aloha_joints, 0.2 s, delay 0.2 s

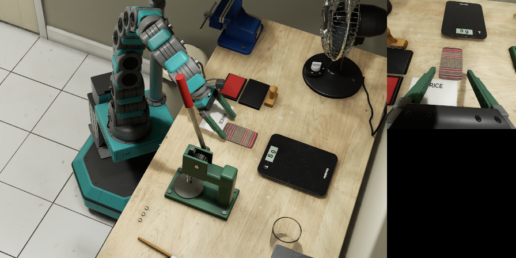R joints 7 -3 -6 20 -136 -27 -46, 490 188 916, 47 48 -74, 71 -71 -1, 80. Torso joints 194. Camera 1593 -474 2512, -55 27 -79, 38 92 5
[0.114, -0.047, -0.104, 0.343, -2.381, -0.468, -0.807, 1.00, 0.194]

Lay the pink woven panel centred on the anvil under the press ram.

[0.088, -0.049, -0.115, 0.363, -2.363, -0.445, -0.835, 1.00, 0.194]
